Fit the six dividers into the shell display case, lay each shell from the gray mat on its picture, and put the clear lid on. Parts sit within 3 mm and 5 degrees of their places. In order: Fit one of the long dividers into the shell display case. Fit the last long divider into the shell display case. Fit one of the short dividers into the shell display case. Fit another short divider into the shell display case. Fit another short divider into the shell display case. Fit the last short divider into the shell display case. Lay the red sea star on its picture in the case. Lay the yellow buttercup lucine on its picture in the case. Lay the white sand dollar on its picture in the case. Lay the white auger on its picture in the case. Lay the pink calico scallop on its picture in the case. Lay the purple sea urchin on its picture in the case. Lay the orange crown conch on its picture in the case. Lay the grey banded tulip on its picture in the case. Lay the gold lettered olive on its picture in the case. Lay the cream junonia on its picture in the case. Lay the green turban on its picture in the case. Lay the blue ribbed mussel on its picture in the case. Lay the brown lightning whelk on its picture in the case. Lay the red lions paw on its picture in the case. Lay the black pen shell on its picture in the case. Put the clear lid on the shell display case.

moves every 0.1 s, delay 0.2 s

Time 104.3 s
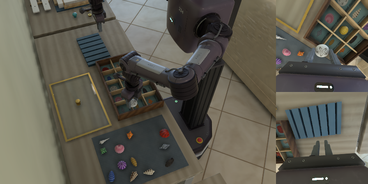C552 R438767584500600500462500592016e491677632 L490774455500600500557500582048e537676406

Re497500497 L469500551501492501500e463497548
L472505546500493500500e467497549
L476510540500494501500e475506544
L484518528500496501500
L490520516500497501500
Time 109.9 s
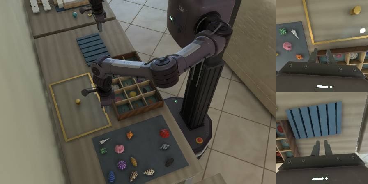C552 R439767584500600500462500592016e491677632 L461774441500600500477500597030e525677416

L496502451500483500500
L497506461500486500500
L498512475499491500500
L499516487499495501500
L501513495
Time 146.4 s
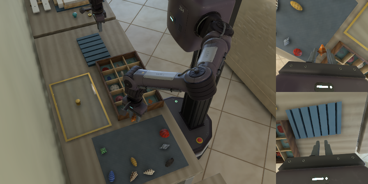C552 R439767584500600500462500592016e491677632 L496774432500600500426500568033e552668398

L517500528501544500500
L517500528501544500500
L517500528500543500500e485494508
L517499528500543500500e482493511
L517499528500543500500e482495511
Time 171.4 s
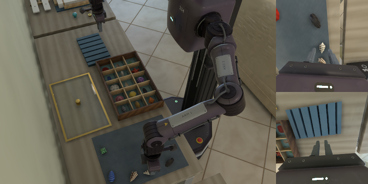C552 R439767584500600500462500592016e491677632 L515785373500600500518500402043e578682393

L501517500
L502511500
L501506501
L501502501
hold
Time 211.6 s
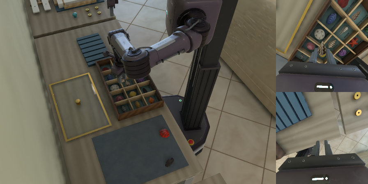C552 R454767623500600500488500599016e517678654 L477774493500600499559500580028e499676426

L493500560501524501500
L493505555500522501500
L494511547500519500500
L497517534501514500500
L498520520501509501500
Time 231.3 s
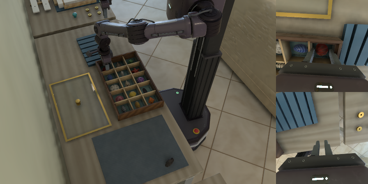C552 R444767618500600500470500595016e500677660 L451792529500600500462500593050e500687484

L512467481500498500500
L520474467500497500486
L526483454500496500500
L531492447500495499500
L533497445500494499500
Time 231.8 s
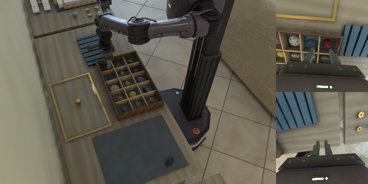C552 R444767618500600500470500595016e500677660 L456777521499600500460500592050e501677469

L533499445500494500500
L533500445500494500500
L533500445500494500500
L533499444500495499500e541495460
L532499444499495499500e542495466
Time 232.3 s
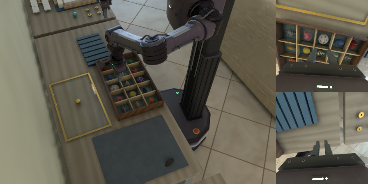C552 R444767618500600500470500595016e500677660 L473775491499600500450499587036e518674440

L532500445499494500500e545497470
L533500445500494500500
L533499444500495500500
L533500445500494500500
L532500445500494499500
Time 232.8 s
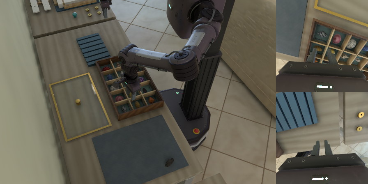C552 R444767618500600500470500595016e500677660 L492774461499600500441500581036e545673420

L532500444500494499500
L532500445499494500500
L533500445499495500500
L532499445500495500500
L532499445500494500500
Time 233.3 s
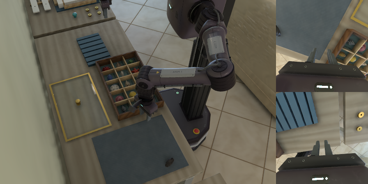C552 R444767618500600500470500595016e500677660 L510775430500600500432500574036e576676414

L531499446499494500500
L531500447499494500500
L528502452500495500500
L525506458500496500500
L518512470499497500500
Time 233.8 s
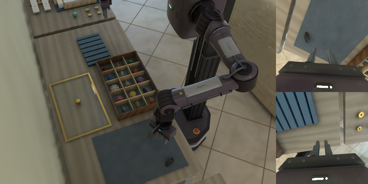C552 R444767618500600500470500595016e500677660 L528775400500600500425500566036e595680417

L511516481499498500500
L505514492
L502508498
L501503501
hold
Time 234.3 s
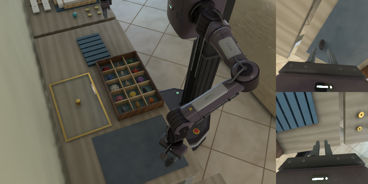C552 R444767617500600500470500595016e500677660 L537781385500600500422500562036e596680417

hold
hold
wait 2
L500499502
hold
hold
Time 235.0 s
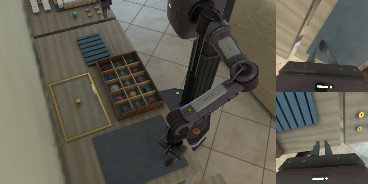C552 R444767617500600500470500595016e500677660 L537782385500600500422500562036e595680417

hold
L500505501
L501512501
L501518501
L501521501
L501521501
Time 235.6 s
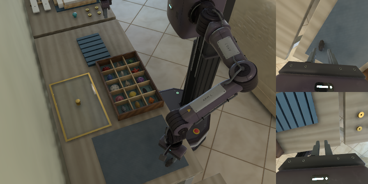C552 R444767618500600500470500595016e500677660 L537785385500600500422500562036e594680417

L501517501500500500494
L500511501
L500506502500502500500
L496502506500511500500
L491500512500519500500
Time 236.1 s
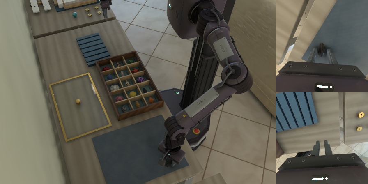C552 R444767617500600500470500595016e500677660 L536795386500600500422500562036e588681415

L485500519500519500500
L482500527500515500500
L478500534500508501500
L474500540
L473501543
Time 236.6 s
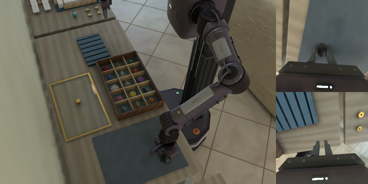C552 R444767617500600500470500595016e500677660 L531796393501600499441501581031e585681415

L473500542
L474500542
L476500539501502500500
L479500533501511500500
L485500527500522500500
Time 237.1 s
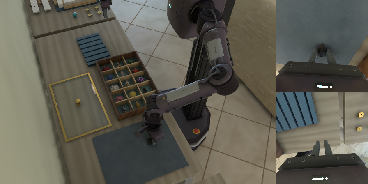C552 R444767618500600500470500595016e500677660 L515796415500600499443501582031e575682414

L490500526501532501500
L495501525501538500500e484499502
L499501525501541500500e485497502
L503500526501542501500
L508500524501542501500e499504501
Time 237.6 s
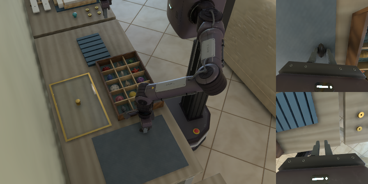C552 R444767618500600500470500595016e500677660 L507796430501600499485501599031e565682415

L511501523501542500500
L516501521500542500500
L519501519500542500500
L521501516501540499500
L523501513501536499500e512504499
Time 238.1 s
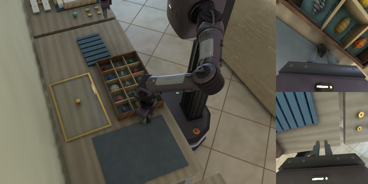C552 R444767618500600500470500595016e500678660 L511796444499600499562501578031e564683415

L520501509501522499500
L515501505501507499505
hold
hold
hold
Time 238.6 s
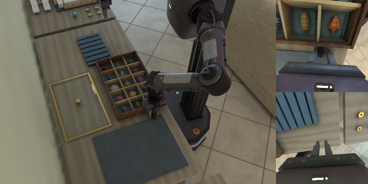C552 R444767618500600500470500595016e500678660 L520795450499600500593501538031e570683414

hold
hold
L500500499
hold
hold
hold
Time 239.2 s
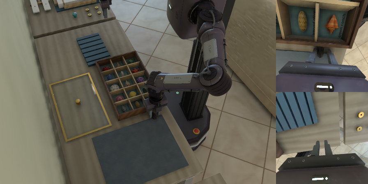C552 R444767618500600500470500595016e500678660 L520796450500600500592500538036e570683414

hold
hold
L502500499
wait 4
L498500501
L496500502
L497502502
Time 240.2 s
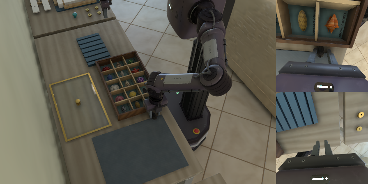C552 R444767618500600500470500595016e500678660 L520796450500600500592500538036e570683414

L500504501
L502503500
hold
hold
L501500500500500500497
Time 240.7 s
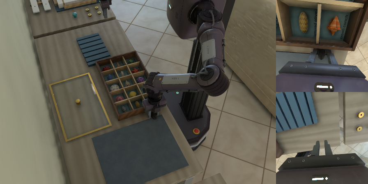C552 R444767618500600500470500595016e500678660 L519797451500600500592500538036e568684414

hold
hold
hold
L501500500500500500497
hold
L501500500500500500497
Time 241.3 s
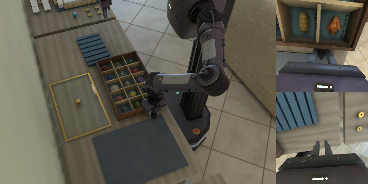C552 R444767618500600500470500595016e500678660 L519797451500600500592500538030e568684414

hold
L501500500500500500497
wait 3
L500500502
L499500505
L498500507
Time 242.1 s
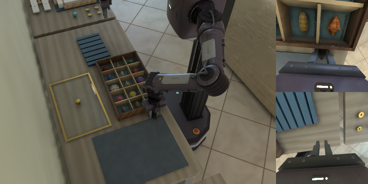C552 R444767618500600500470500595016e500678660 L519797451500600500592500538027e568684414

L498500507500500500509
hold
hold
hold
hold
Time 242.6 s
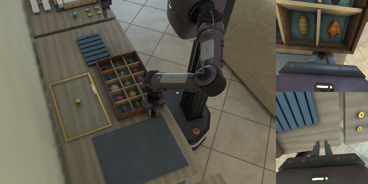C552 R444767617500600500470500595016e500678660 L518797452501600499592500539027e565685415

hold
hold
L502500497
L503500495
L504500493
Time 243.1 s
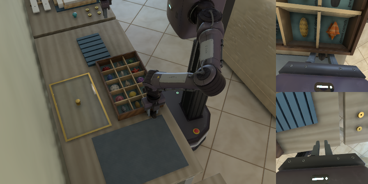C552 R444767618500600500470500595016e500678660 L518797453500600500592500539036e565685415

L504500493
hold
hold
L501500499500500500497
hold
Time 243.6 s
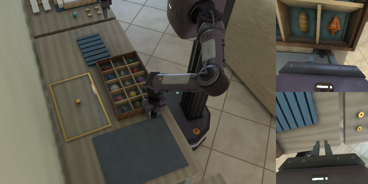C552 R444767618500600500470500595016e500678660 L519797451500600500592500538036e568684414

hold
L501500500
L501500500500500500497
hold
L501500500500500500497
hold
L501500500500500500497
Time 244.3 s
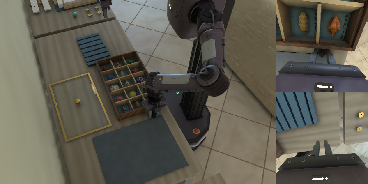C552 R444767618500600500470500595016e500678660 L519797450500600500592500538030e568684414

hold
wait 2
L502492500
L502482500
L501471500
L500464501
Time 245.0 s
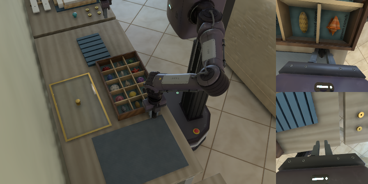C552 R444767618500600500470500595016e500678660 L519796450500600500592500538027e569684414

L500463504
L499466510500499500500
L495476525500497500500e480493501
L491486540500495500500e459494503
L489493551500494500500e444497507
